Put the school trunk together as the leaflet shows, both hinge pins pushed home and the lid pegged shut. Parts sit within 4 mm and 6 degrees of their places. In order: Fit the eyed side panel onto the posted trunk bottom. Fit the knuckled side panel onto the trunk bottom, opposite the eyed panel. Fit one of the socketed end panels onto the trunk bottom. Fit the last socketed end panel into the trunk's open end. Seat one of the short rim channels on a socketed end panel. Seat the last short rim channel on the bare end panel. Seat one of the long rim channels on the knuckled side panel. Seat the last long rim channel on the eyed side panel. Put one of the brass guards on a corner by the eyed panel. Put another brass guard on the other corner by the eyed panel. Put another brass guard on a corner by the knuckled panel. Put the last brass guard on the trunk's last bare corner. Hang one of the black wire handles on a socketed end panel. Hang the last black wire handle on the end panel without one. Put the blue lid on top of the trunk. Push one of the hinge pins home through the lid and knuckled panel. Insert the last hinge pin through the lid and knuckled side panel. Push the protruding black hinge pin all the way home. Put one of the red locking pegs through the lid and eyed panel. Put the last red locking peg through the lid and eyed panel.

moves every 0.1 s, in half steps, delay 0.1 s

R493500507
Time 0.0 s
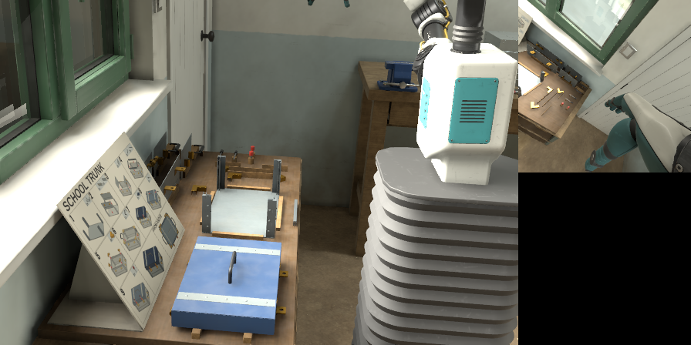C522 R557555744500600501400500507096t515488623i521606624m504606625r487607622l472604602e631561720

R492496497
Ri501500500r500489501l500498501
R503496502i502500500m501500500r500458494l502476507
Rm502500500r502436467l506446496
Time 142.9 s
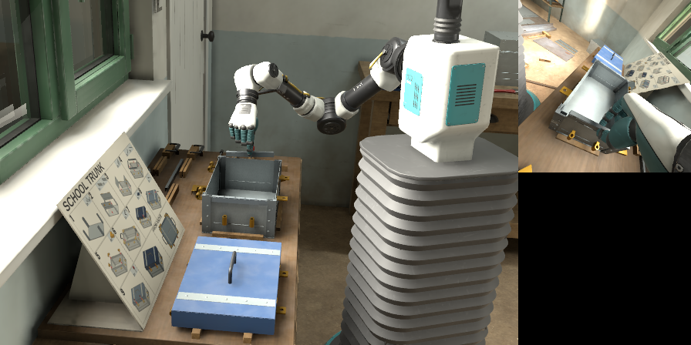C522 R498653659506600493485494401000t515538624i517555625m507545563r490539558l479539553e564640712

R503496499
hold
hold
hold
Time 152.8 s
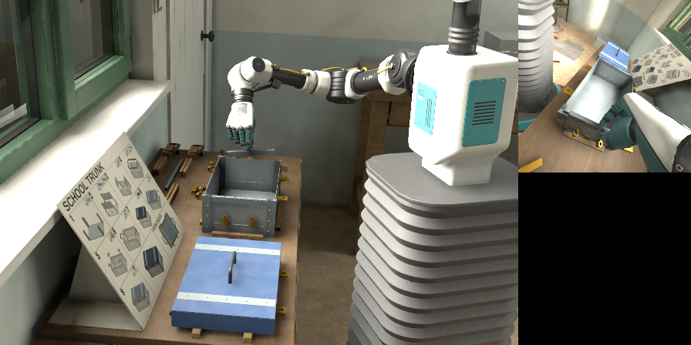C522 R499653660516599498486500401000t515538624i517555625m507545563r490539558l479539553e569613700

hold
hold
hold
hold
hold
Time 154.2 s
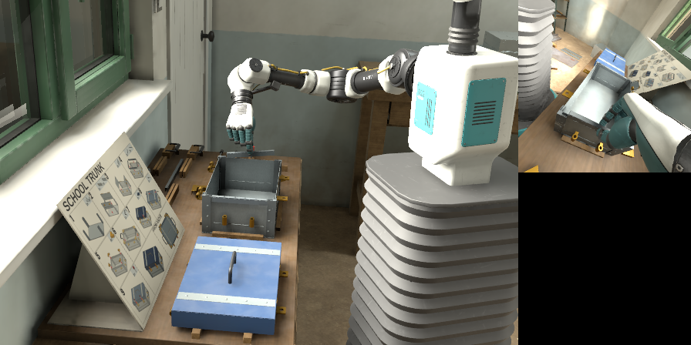C522 R499654659516598491487494401000t515538624i517555625m507545563r490539558l479539553e569612700

R501508498
R504508498
R504506498
R503504499
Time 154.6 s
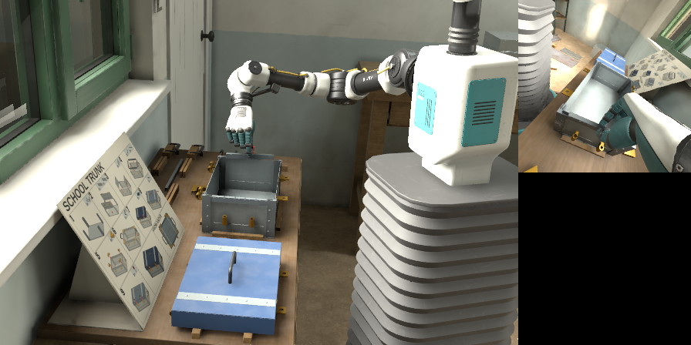C522 R499656659516598491487493401000t515538624i517555625m507545563r490539558l479539553e569614700

R501504498
R501496498
hold
hold
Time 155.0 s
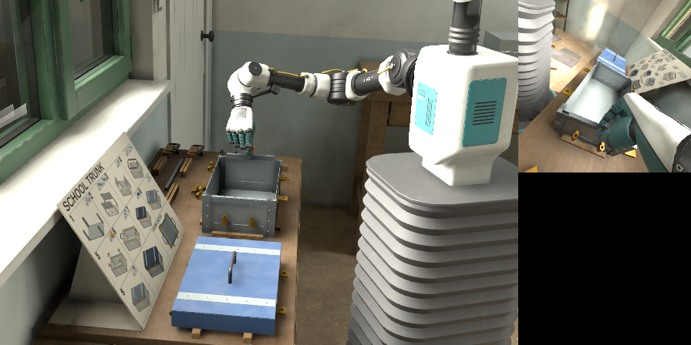C522 R499656659516598491487493401000t515538624i517555625m507545563r490539558l479539553e569614699

hold
hold
hold
R503486499
R503478499
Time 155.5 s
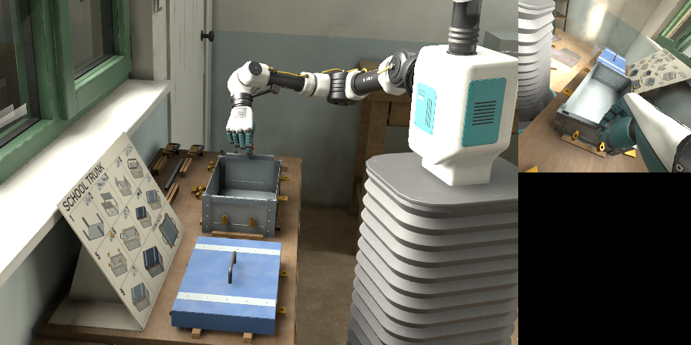C522 R499656659516598491487493401000t515538624i517555625m507545563r490539558l479539553e569613700

R501478498
hold
hold
R503496499
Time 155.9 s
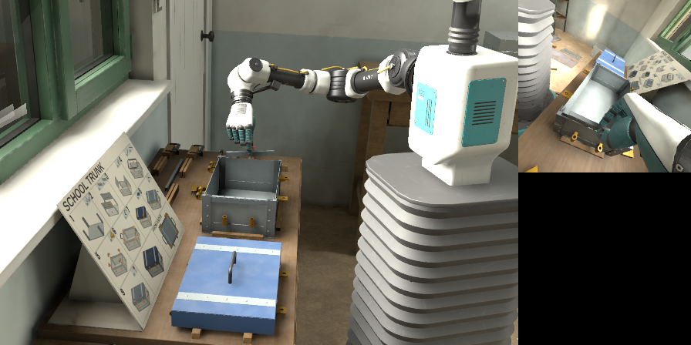C522 R499653659516598491487493401000t515538624i517555625m507545563r490539558l479539553e569612700

hold
hold
hold
R502496497506500501500
R502496497511500502500
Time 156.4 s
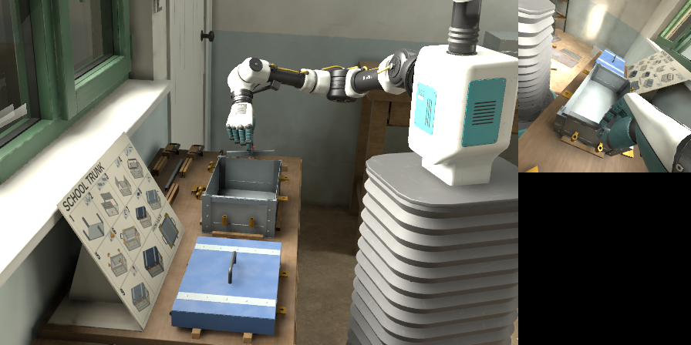C522 R499653660516598491487493401000t515538624i517555625m507545563r490539558l479539553e569612700

R503496495515502502500
R503496495515502502500
R503496495515502502500
R503498495515500502500
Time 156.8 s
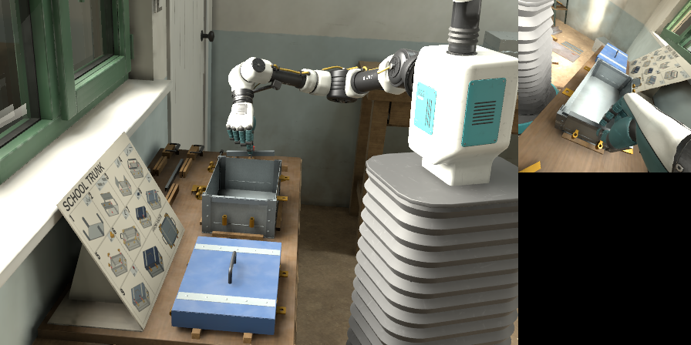C522 R499653659515599499486501401000t515538624i517555625m507545563r490539558l479539553e569612700

R503498495517500503500
R503496495517500503500
R501496494515502502500
R501496494515502502500
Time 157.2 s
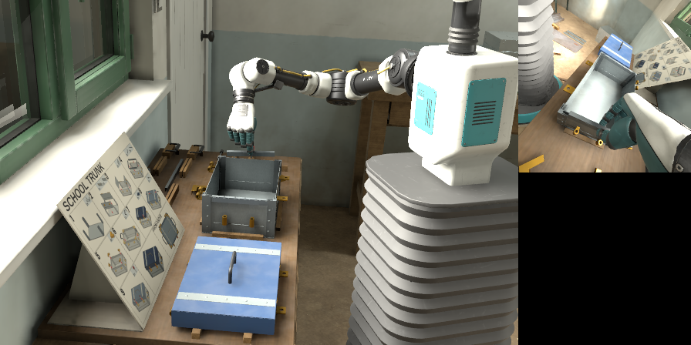C522 R499653659513599509486511402000t515538624i517555625m507545563r490539558l479539553e569614699

R502498497516502501500
R502498497518500502500
R502496497517500503500
R501496494515500502500
